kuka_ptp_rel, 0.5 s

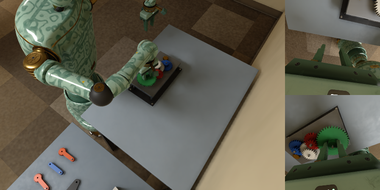R joints 105 18 -95 92 -119 104 -104, 502 -43 939, 0 0 -100, -58 -82 0, 28. L joints 123 60 -106 120 134 -106 67, 433 270 986, 0 0 -100, -41 -91 0, 46. Torso joints 265. Base. Camera 633 -598 1803, -13 45 -88, 97 26 -1

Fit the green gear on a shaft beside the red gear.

R: PTP_REL {A1 0.69, A2 0.10, A3 0.20, A4 0.18, A5 0.36, A6 0.49, A7 -0.16}
R: GRIP(41.9)
L: PTP_REL {A1 0.04, A2 0.04, A3 0.00, A4 0.09, A5 0.00, A6 -0.01, A7 0.05}
